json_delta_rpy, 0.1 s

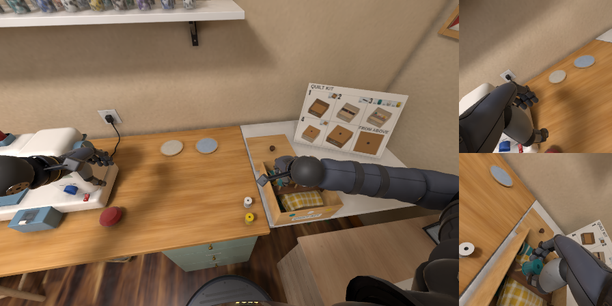R 440 -247 139, 0 -20 -98, 100 0 0, 22, tips 15 29 124, 24 65 125, 6 66 125, -10 43 56, -22 42 51. L 487 324 227, 13 -14 -98, -99 1 -14, 54, tips 15 -12 125, 21 -81 125, 4 -81 125, -13 -82 122, -28 -84 109. Base. Head -8 48. Camera 128 -11 657, 66 -9 -74, -14 -99 0

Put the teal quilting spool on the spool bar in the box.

{"right": {"position": {"x": -1.0, "y": -1.0, "z": -4.2}, "grip": 0.08}}
